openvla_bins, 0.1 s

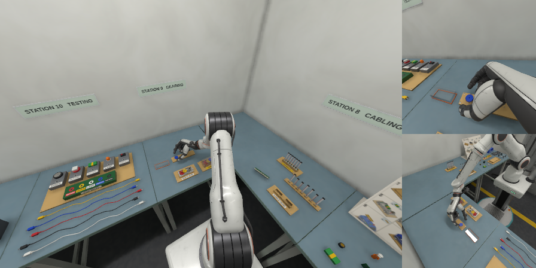R -184 162 1021, -62 75 24, -47 -60 65, 35, tips 21 28 177, 21 106 178, 9 62 105, -14 57 94, -31 55 84. Camera 837, 0 -76 -65

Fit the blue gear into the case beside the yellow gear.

128 129 129 128 128 128 66 128 128 128 128 128 128 128 128 128 128 128 128 128 128 128
